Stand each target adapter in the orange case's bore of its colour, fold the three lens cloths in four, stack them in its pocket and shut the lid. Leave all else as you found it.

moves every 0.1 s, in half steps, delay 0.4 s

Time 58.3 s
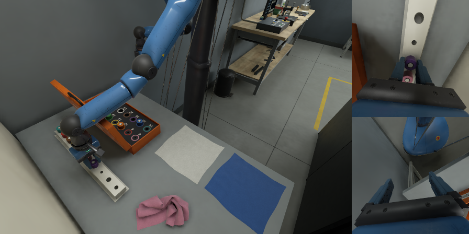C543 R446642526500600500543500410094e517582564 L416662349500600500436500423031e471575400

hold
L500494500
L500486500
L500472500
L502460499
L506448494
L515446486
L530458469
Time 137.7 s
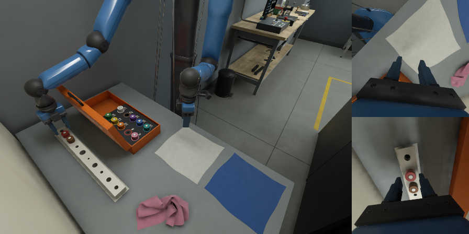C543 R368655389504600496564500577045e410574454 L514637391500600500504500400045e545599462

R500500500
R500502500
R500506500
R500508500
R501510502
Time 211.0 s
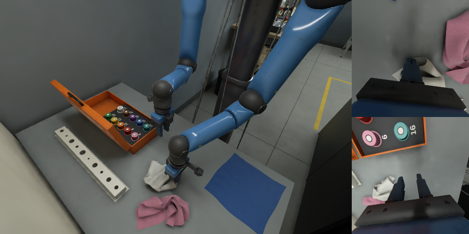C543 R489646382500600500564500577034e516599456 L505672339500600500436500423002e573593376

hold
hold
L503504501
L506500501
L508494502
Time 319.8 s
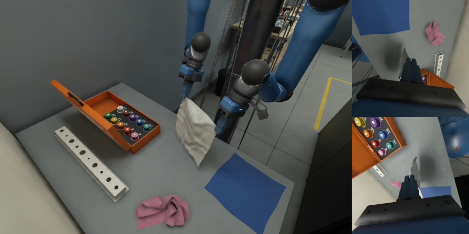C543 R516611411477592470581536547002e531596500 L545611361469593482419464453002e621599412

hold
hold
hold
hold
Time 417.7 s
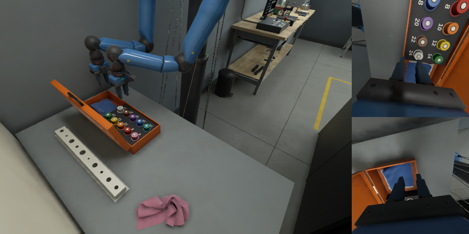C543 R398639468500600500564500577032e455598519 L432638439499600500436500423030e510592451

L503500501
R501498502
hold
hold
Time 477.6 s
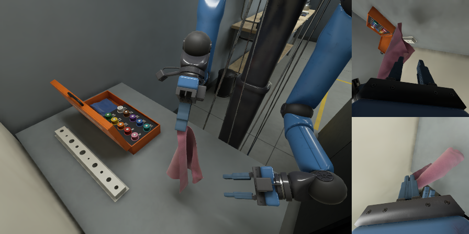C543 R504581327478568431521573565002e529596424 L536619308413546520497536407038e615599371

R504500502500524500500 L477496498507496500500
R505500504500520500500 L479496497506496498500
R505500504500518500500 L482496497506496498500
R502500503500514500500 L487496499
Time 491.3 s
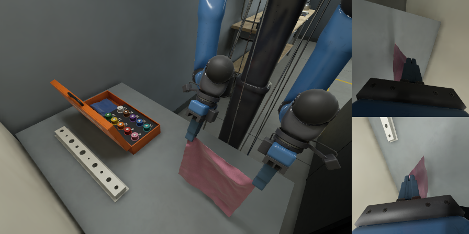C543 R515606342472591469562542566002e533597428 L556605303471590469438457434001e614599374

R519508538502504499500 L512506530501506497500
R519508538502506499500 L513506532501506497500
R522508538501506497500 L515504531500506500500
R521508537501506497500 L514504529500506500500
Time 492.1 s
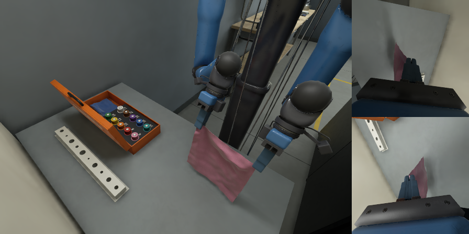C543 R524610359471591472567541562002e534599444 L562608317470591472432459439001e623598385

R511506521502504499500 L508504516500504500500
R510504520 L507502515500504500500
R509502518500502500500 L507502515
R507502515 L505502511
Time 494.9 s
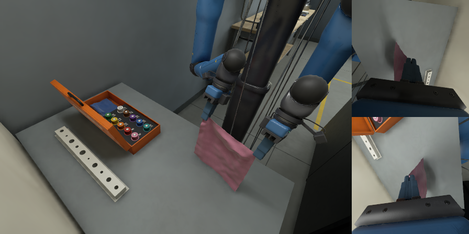C543 R530612372470592476571539558002e532599453 L566610327469592475428461442001e630597392

R491514494501500497500 L492514495
R487520491 L490518492502500496500
R485522488501502497500 L485522488
R484524486502502496500 L482524486502500496500
R480522484502500496500 L480522484502500496500
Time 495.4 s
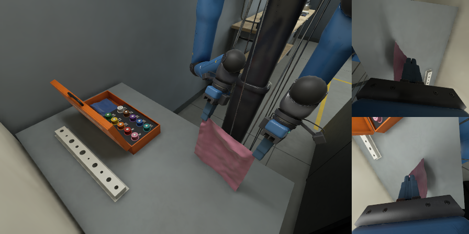C543 R530613371470592476571538558002e532599453 L566611327470592476428462442001e630597392

R479518482502500496500 L479520482502500496500
R477516482 L477518482502500496500
R477516482501500497500 L477516482503500498500
R476514480502500496500 L477512482503500498500
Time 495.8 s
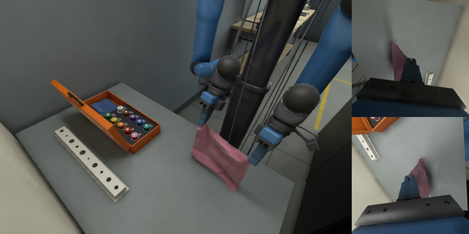C543 R526619369473593478573535558002e533599453 L562616324472594478427465441001e627598388

R476512480 L476510480502500496500
R476510480503500498500 L476510480502500496500
R476510480502500496500 L476510480
R474508478502500496500 L476510480502500496500
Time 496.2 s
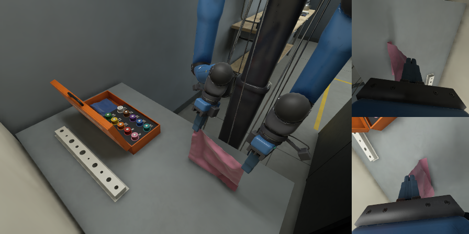C543 R521623364475594479574533559002e534599449 L557620320475595480427468440001e622599382

R474508481503500498500 L476510480
R477512482503500498500 L474512481503500498500
R477516482501500497500 L477514482
R477518482501500497500 L477516482501502497500
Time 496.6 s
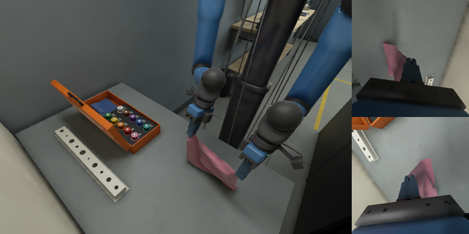C543 R516625360477595481575530560002e534599444 L552622316477596481426470440001e616599377

R479518482 L478520483501502497500
R480520484502500499500 L479520482502500499500
R478520483502500499500 L480520484502500499500
R478520483501500497500 L479520482501500497500
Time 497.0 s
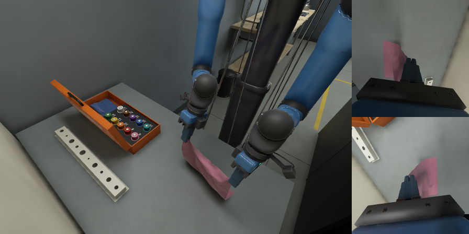C543 R510628355479596483575527560002e533599440 L546625311479596483425473439001e611599372

R479520482502500496500 L479520482
R479520482 L478520483502500499500
R479520482502500499500 L478520483502500499500
R479522485 L479520482502500499500
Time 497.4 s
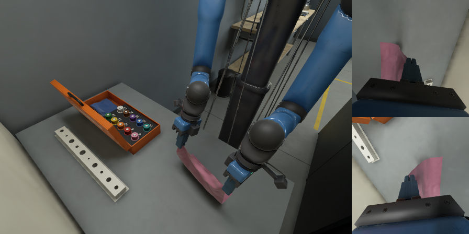C543 R505633352481597484575525561002e532598436 L541630307481597485424475439001e607598368

R478520483502500499500 L480520484501500497500
R479520482501500497500 L479520482501500497500
R479520482501500497500 L479520482502500499500
R479520485502500499500 L479520482502500499500
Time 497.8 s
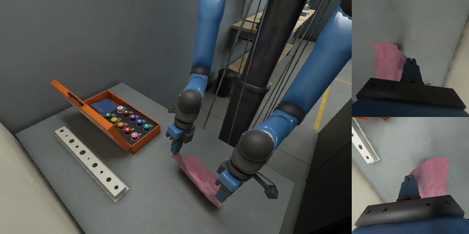C543 R500638347482597485576523561002e530598432 L536636303482597486424477439001e603597364

R479520485502500499500 L480522484
R479520482501500497500 L478520483502500499500
R479522482501500497500 L479520485
R480522484502500499500 L479520482501500497500
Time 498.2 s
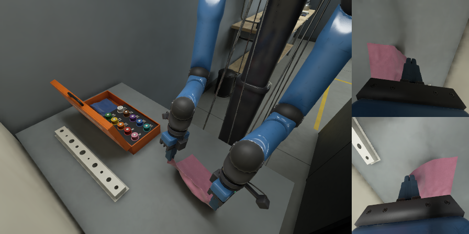C543 R496642344484598486576521561002e528597427 L532640300484598487424479439001e598595360

R479520485502500499500 L480520484
R482516486502500499500 L482516486502500499500
R485516488 L484516489502500499500
R489510490502500499500 L489512490
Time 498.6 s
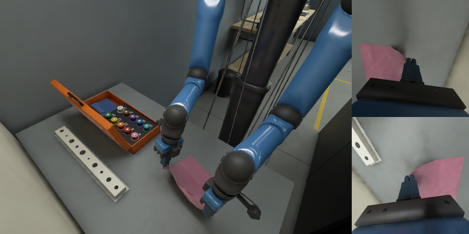C543 R491647340485598487576520562002e525595422 L527645296485598488424481438001e594593356

R494506494 L494506494
hold
hold
hold
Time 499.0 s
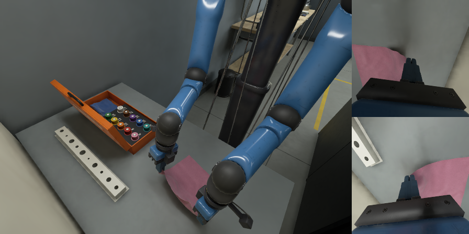C543 R487651337486598488576518562002e523594418 L523649293486598489423483438001e590591353

hold
L500500500502500499500
hold
R501500502 L501500502500500500500
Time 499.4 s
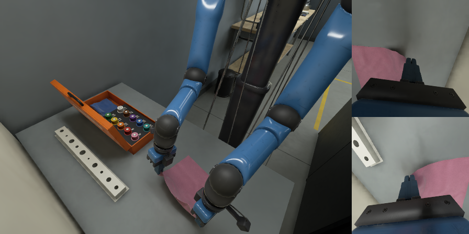C543 R487652336486598489576518562002e523594418 L522649292486598489423482438001e590591353

R503502505 L505500504
R510502508498500501500 L511502510498498501500
R515502512497498502500 L516504514497498502500
R518504517497498502500 L518506517498498504500
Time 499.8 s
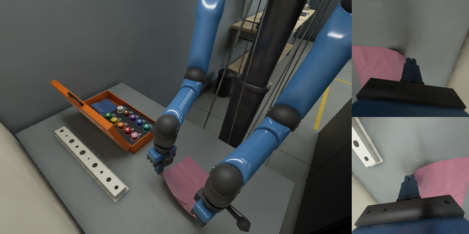C543 R487652336486598489577518562002e523594418 L522649292487599490423483438001e590591352

R519504519498498504500 L521508518498498504500
R521506518498498504500 L521508518497498502500
R520508516498498504500 L521508518497498502500
R518508517498498504500 L521508518498498504500
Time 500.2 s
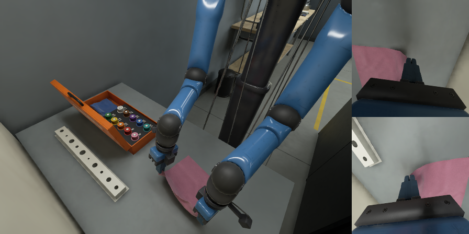C543 R489653338485598487576519562002e525595422 L525650294486598488424481438001e593593356

R518508517497498502500 L521510518498498504500
R517510515495498503500 L518510517498498504500
R515512516496498505500 L518512517496500505500
R515512516496500505500 L518514517496500505500
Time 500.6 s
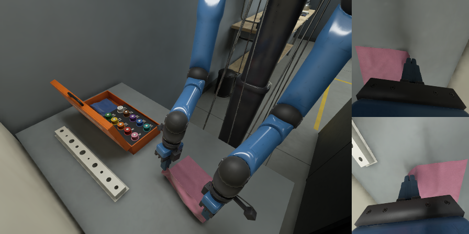C543 R493654342482597485574523563002e528597428 L530652298483598485426478437001e599596361

R517512515496500505500 L516514518496500505500
R517512515494500506500 L515514516496500505500
R515512516494500506500 L515516516494500506500
R515514516496500505500 L516516518494500506500
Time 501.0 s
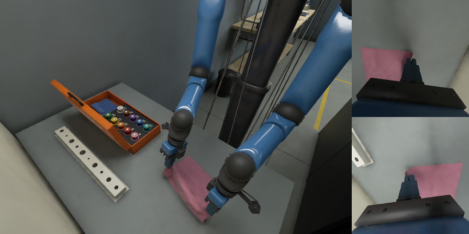C543 R497657346479596481573528563002e530598434 L534655303480596483427473437001e605597367

R515514516496500505500 L516514518496500505500
R515514516494500506500 L517514515496500505500
R516514514494500506500 L516516514494500506500
R516514514494500506500 L514518515493500507500
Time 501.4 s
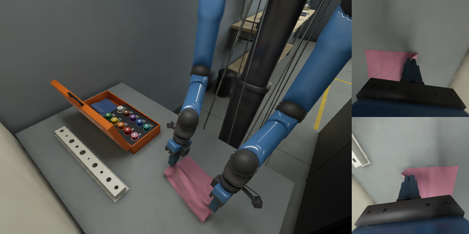C543 R500659349476594478571533562002e532599441 L537658306476595479429468438001e611599372

R514514515493500507500 L514518515493500507500
R514512515493500507500 L514516515494500509500
R516512514493500507500 L516514514494500509500
R516512514494500509500 L517514515493500507500
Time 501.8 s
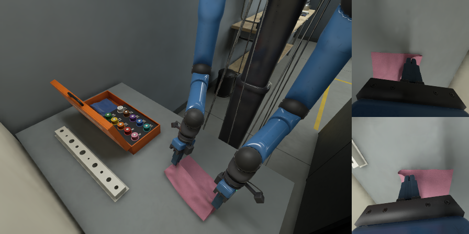C543 R504662353471592475570538560002e534599447 L541661309472593476430463439001e617599377

R517510515495500508500 L518512517493500507500
R518508514494500506500 L518510517494500506500
R518508517494500506500 L520508516494500506500
R517508515496500505500 L520508516494500506500
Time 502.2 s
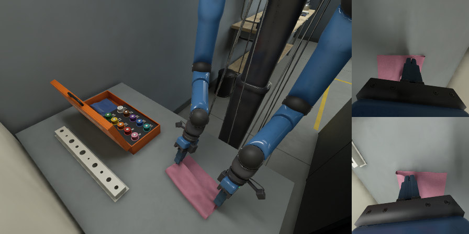C543 R507666356465589469567546558002e534599452 L545665313466589470433455441001e623599383

R516506514496500505500 L517506515496500505500
R512506511 L512504511496500505500
R510504508497500502500 L511504510498500504500
R508502505 L506504506
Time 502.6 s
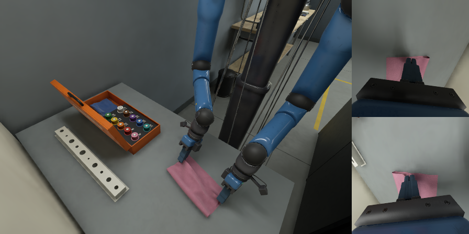C543 R511667359462586466565551556002e534598457 L548667316462587467435450443001e629598388

R505500504498500501500 L505502504498500501500
R501500502
hold
hold
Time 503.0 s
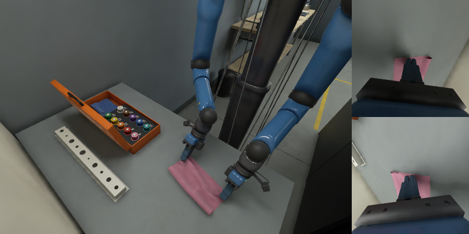C543 R514669362460584464564554555002e533598459 L551668319460585465436447444001e632597391

hold
R504500502 L500500500
R507500507 L501502502
R508500509
R509500506500500500519 L501500502500500500519
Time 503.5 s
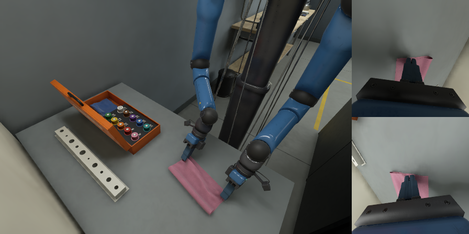C543 R514669362460584464564554555002e533598460 L551669319460584464437446445001e632597391

R505500504
hold
R500498500 L500498500
hold
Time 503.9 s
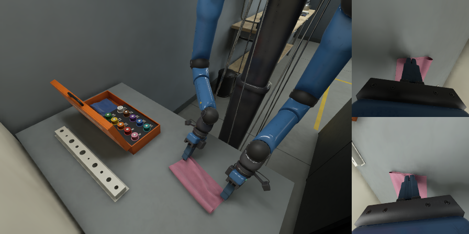C543 R516669363460584464564554555002e532598461 L552669319460584464437446444001e632597391

R504494502 L504494502
R506488506 L506488506
R508480509 L510480508
R511476510 L512474511
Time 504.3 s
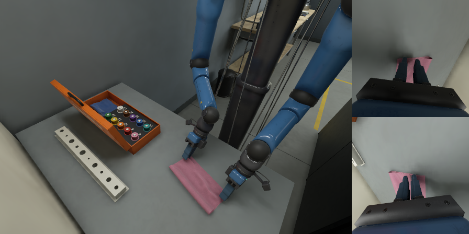C543 R516669364460584464564554555021e532598461 L552669319460584464437446444020e632597391

R514470510 L512468511
R515464512 L513464513
R513464513 L515466512
R512468511 L511468510
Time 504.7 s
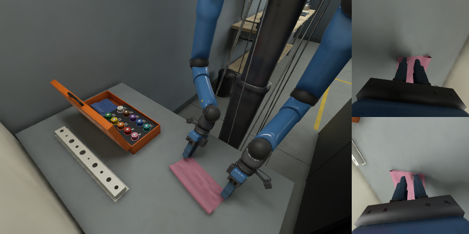C543 R517665365460584464564554555021e531597463 L553665320460584464437446444020e635596394

R510476508 L510474508
R504482502502498499500 L506480506
R490488488507490496500 L502488503507492496500
R477492474514484491503 L499492503514484489503
